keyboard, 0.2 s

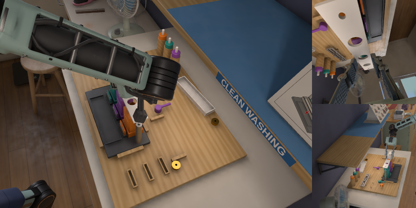R -54 482 465, -29 71 64, -91 0 -41, 41. Base. Camera 671, 6 78 62, 100 -8 0

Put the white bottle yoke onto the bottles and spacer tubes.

> d1 f1 x9
